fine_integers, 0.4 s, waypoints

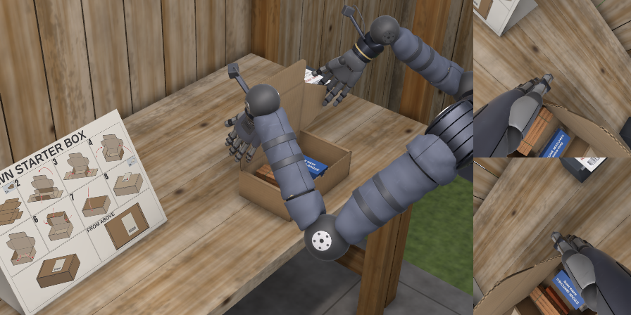R 567 50 237, 14 90 -42, 51 -43 -75, 32, tips 56 104 75, 27 143 97, 4 158 96, -18 145 98, -40 123 85. L 550 262 239, 27 -87 -41, -45 -49 75, 30, tips 56 -104 74, 27 -144 97, 4 -153 102, -19 -148 93, -40 -122 85. Base. Camera -477 1336 1180, 59 -57 -58, -69 -72 1
56719,4976,23738,-19812,-4550,-4867,3181,5550,10376,7485,2681,14314,9678,437,15800,9598,-1790,14466,9827,-3979,12266,8474,54999,26217,23864,20201,-3152,5742,2962,5585,-10397,7424,2693,-14380,9691,433,-15336,10204,-1870,-14837,9278,-4009,-12240,8488,0,0,0

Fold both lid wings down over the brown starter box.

55262,7532,23596,-19771,-4225,-5076,2883,5540,10407,7502,2681,14317,9674,422,15064,10486,-1706,14147,10087,-3985,12267,8470,54087,23761,23683,20165,-2774,5976,2971,5567,-10407,7419,2700,-14377,9695,434,-15348,10190,-1774,-13974,10287,-4012,-12241,8484,9,0,-2
